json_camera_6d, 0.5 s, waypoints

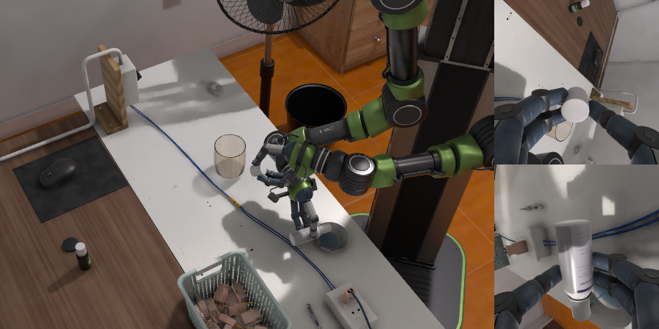R 162 175 1850, 23 96 13, -30 -5 95, 26, tips 0 -21 144, 12 22 146, -12 22 146. L 34 9 1698, -80 19 57, -46 -80 -38, 16, tips 0 18 144, 12 -17 146, -12 -14 146. Camera 1593, 3 -64 -77
{"right": {"position": [0.162, 0.175, 1.850], "rotation": [-0.923, 0.262, -0.281, -0.303, -0.051, 0.951], "gripper": 0.026, "thumb": [0.000, -0.021, 0.144], "index": [0.012, 0.022, 0.146], "middle": [-0.012, 0.022, 0.146]}, "left": {"position": [0.034, 0.009, 1.698], "rotation": [-0.385, 0.566, -0.729, -0.465, -0.801, -0.377], "gripper": 0.016, "thumb": [0.000, 0.018, 0.144], "index": [0.012, -0.017, 0.146], "middle": [-0.012, -0.014, 0.146]}}

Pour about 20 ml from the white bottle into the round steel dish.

{"right": {"position": [0.162, 0.174, 1.849], "rotation": [-0.923, 0.250, -0.294, -0.314, -0.044, 0.948], "gripper": 0.011, "thumb": [0.000, 0.005, 0.131], "index": [0.012, 0.000, 0.138], "middle": [-0.012, -0.002, 0.137]}, "left": {"position": [0.034, 0.009, 1.698], "rotation": [-0.385, 0.567, -0.729, -0.465, -0.801, -0.377], "gripper": 0.001, "thumb": [0.000, 0.001, 0.137], "index": [0.012, 0.003, 0.137], "middle": [-0.012, -0.002, 0.141]}}
